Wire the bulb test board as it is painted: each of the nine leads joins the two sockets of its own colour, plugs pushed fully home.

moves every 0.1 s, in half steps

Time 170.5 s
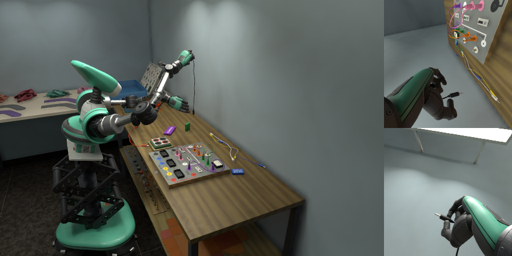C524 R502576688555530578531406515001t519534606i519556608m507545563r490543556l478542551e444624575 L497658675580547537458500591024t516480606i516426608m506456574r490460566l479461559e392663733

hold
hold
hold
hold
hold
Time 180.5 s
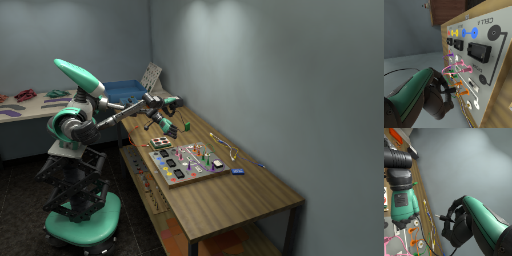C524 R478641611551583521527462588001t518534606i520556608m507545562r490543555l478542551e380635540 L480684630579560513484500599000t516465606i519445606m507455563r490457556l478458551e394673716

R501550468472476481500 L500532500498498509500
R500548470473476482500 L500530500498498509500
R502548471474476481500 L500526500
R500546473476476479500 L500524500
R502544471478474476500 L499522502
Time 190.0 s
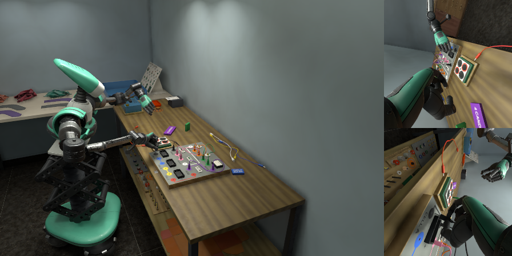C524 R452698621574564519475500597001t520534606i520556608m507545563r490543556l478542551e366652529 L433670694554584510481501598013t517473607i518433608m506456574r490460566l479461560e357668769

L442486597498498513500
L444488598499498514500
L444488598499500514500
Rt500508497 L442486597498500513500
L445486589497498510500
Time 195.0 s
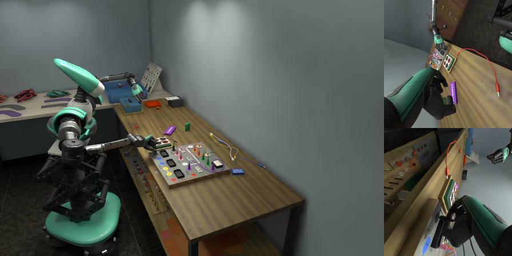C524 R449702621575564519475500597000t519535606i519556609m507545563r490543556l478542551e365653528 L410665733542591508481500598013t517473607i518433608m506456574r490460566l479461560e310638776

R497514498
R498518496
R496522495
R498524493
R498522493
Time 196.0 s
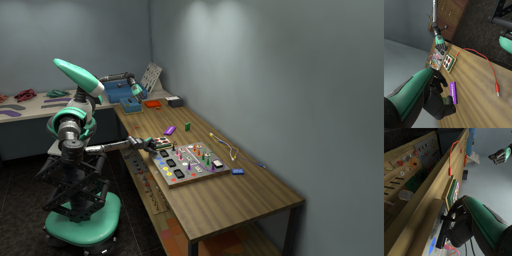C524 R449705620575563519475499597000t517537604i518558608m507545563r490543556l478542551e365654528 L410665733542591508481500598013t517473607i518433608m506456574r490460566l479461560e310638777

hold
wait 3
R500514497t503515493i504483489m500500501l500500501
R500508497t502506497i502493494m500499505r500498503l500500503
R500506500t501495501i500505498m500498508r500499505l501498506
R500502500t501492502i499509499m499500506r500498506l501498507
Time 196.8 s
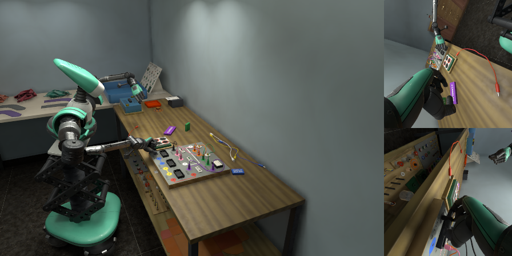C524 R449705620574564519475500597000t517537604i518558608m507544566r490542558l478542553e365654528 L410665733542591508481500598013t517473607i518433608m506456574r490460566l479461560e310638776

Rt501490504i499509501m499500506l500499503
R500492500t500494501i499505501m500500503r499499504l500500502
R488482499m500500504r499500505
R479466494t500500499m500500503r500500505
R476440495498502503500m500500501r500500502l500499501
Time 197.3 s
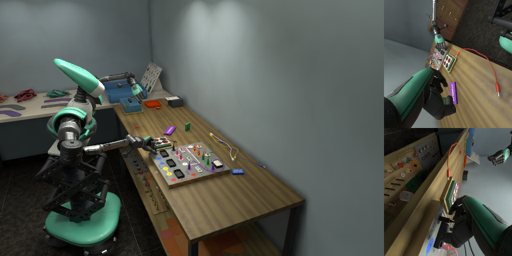C524 R447702620574564519475500597013t518527606i517567608m506543575r490540567l478540558e363653527 L410665733542591508481500598013t517473607i518433608m506456574r490460566l479461560e310638776

R479416494498504509500
R488398493497508518500r500500499l501499501
R490394487495512526500
R478408463494516528500
R462430434496516529500
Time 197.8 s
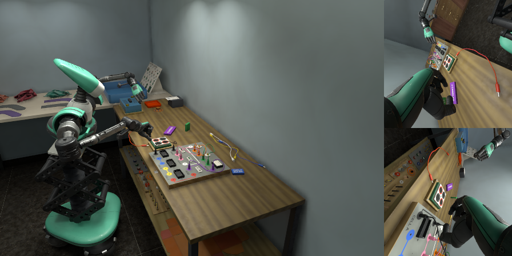C524 R442679615564576510484500599013t518527606i517567608m506543574r490540567l479539560e360649526 L410665733542591508481500598013t517473607i518433608m506456574r490460566l479461560e310638776

R453446417497514528500
R451452413497514528500
R454458418497514528500
R458464426499512524500
R468472443498508516500
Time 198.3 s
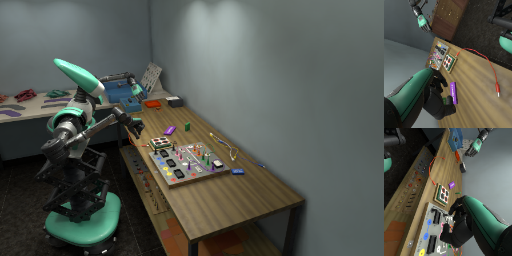C524 R429667594546589502496500600013t518527606i517567608m506543574r490540567l479539560e347650523 L410665733542591508481500598013t517473607i518433608m506456574r490460566l479461560e310638776

R477480460498504509500
R488490479
hold
hold
hold
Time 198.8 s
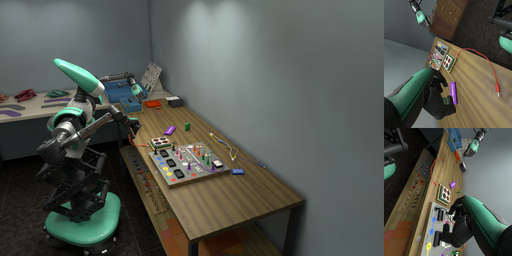C524 R426664589542591501497500600013t518527606i517567608m506543574r490540567l479539560e344650523 L410665733542591508481500598013t517473607i518433608m506456574r490460566l479461560e310638776

hold
hold
R501502498
hold
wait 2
B501498500
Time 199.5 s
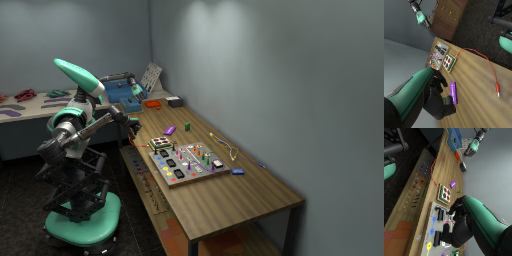C524 R426665589542591501497500600013t518527606i517567608m506543574r490540567l479539560e344650523 L410665733542591508481500598013t517473607i518433608m506456574r490460566l479461560e310638776

B503494500
R500500500 B506487500
B510479500
B514472501
B517465501
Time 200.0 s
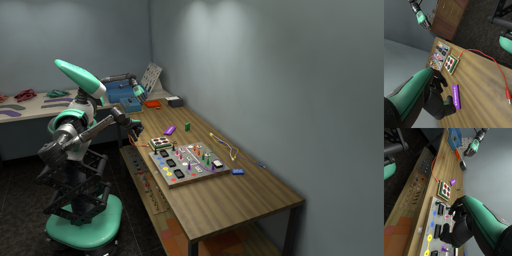C524 R432665580543590501497501600013t518527606i517567608m506543574r490540567l479539560e349650516 L415665724542591508480501598013t517473607i518433608m506456574r490460566l479461560e315638769

B520459501
B522453501
B525449501
B527444501
B529440501
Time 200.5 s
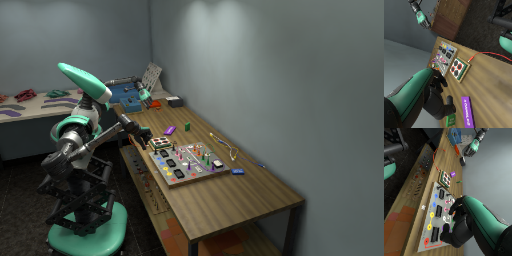C524 R447665556543591501497501600013t518527606i517567608m506543574r490540567l479539560e364650493 L430665700542591508480501598013t517473607i518433608m506456574r490460566l479461560e329638746

B531437501
B532435501
B533433502
B533432502
B533432501
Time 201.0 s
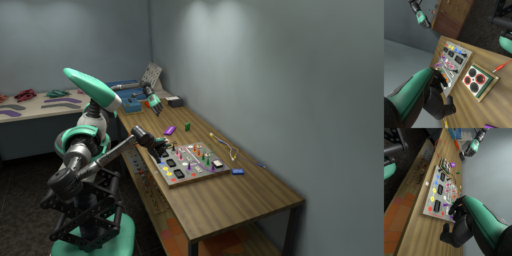C524 R468665525542591501496500600013t518527606i517567608m506543574r490540567l479539560e385650461 L451665669542591508480500598013t517473607i518433608m506456574r490460566l479461560e348638715

B532433501
B531434501
B531437501
B529440501
B527444502
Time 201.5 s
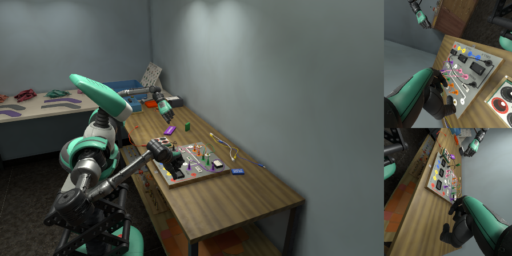C524 R488665494542591501496500600013t518527606i517567608m506543574r490540567l479539560e405650430 L470665638541591509479500598013t517473607i518433608m506456574r490460566l479461560e368638683

B525449501
B523454501
B519460501
B516466501
B513473500
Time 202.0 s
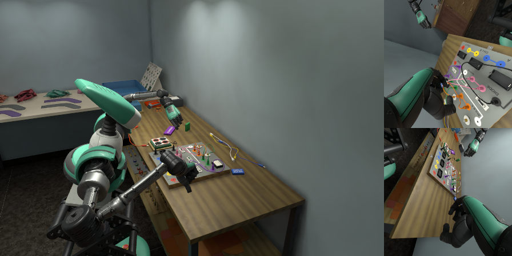C524 R501665475542591502496500600013t518527606i517567608m506543574r490540567l479539560e420650409 L483665619541591509479500598013t517473607i518433608m506456574r490460566l479461560e381638662

B510479500
B506487500
B503494500
hold
hold
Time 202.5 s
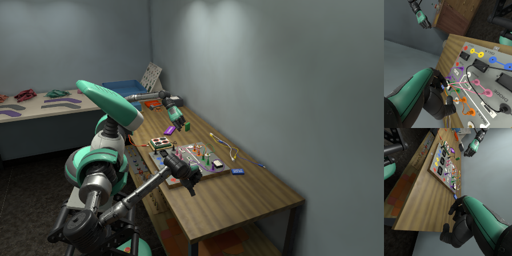C524 R504665471542591501496500600013t518527606i517567608m506543574r490540567l479539560e424650403 L485665615541591509479500598013t517473607i518433608m506456574r490460566l479461560e385638656

hold
hold
hold
hold
hold
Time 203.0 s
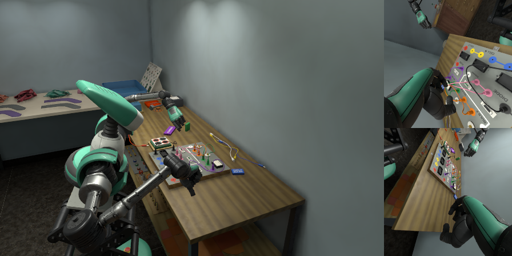C524 R504665471542591501496500600013t518527606i517567608m506543574r490540567l479539560e423650404 L485665615541591509479500598013t517473607i518433608m506456574r490460566l479461560e385638656

L515504504500498500500
L534510505499496502500
L554518508499486504500
L567520511498476506500
L573522513497468508500
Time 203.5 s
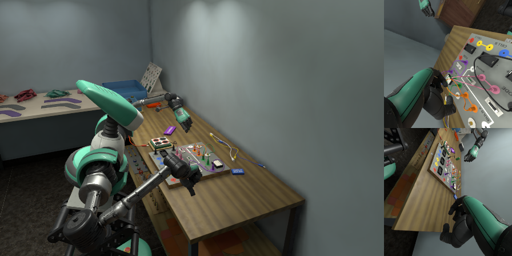C524 R504665471542591501496500600013t518527606i517567608m506543574r490540567l479539560e423650404 L497669617537592512468501595013t517473607i518433608m506456574r490460566l479461560e397649659

L573522513496462509500
L573520513497460510500
L573520513496460509500e575540484
L572520511494460508500
L572520511494462508500
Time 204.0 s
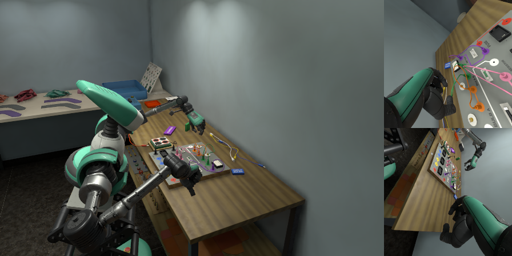C524 R504665471542591501496500600013t518527606i517567608m506543574r490540567l479539560e423650404 L515675620522596517437501578013t517473607i518433608m506456574r490460566l479461560e418664656

L573522513494462508500
L572522514492460507500
L570524513494460505500
L570526513494460505500
L569530512492462504500
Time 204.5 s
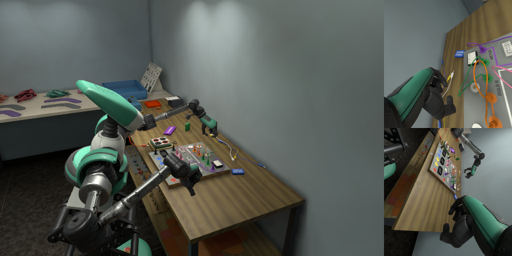C524 R504665471542591501496500600013t518527606i517567608m506543574r490540567l479539560e423650404 L533681623509598516415500552013t517473607i518433608m506456574r490460566l479461560e433668649

L566534512490462503500
L563540513490460503500
L563540513490460503500
L562542511489462502500
L562540511490462500500
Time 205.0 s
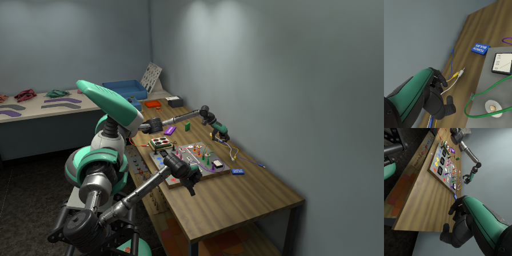C524 R504665471542591501496500600013t518527606i517567608m506543574r490540567l479539560e423650404 L547691625502600508403500525013t517473607i518433608m506456574r490460566l479461560e445671641

L563542513490460500500
L563542513490462500500
L560550513491468498500
L554556511494474498500
L538554509
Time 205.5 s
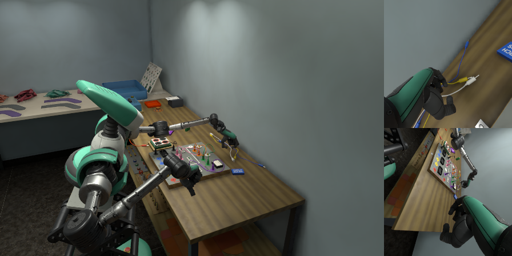C524 R504665471542591501496500600013t518527606i517567608m506543574r490540567l479539560e424650404 L563705627499600499400499494013t517473607i518433608m506456574r490460566l479461560e455672630

L521542506
L508524503
hold
hold
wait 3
L500496500
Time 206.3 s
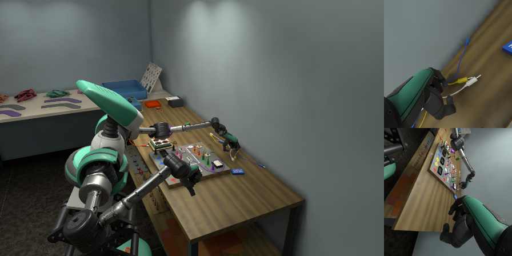C524 R504665471542591501496500600013t518527606i517567608m506543574r490540567l479539560e423650404 L565710627500600500400500493013t517473607i518433608m506456574r490460566l479461560e457673627

hold
hold
hold
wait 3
L494512501500498500500
L490524503e486510512
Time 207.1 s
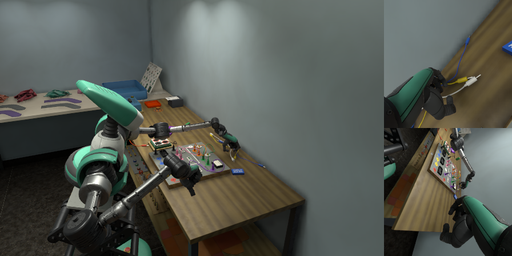C524 R504665471542591501496500600013t518527606i517567608m506543574r490540567l479539560e423650404 L564711627500600500400500492013t517473607i518433608m506456574r490460566l479461560e456673627

L490530503e486510512
L493526502
L497522500
L500518500
L500510500
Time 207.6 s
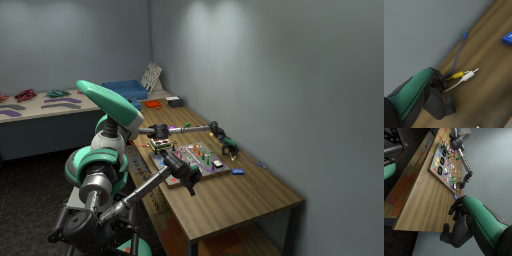C524 R504665471542591501496500600013t518527606i517567608m506543574r490540567l479539560e424650404 L563716628500600500400500492013t517473607i518434607m506456574r490460566l479461560e455675629

hold
L500504500500500500500
hold
Lt500497500i500502501
Lt500495500i500504501
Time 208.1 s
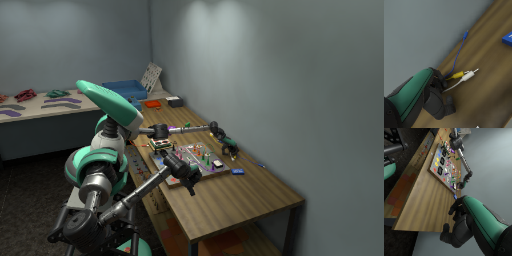C524 R504665471542591501496500600013t518527606i517567608m506543574r490540567l479539560e424650404 L564716628500600500400500492011t517472606i518434607m506456574r490460566l479461560e455675629

hold
Lt500497500i500505500
Li500505500
Lt500498500
Lt500498500i500505500
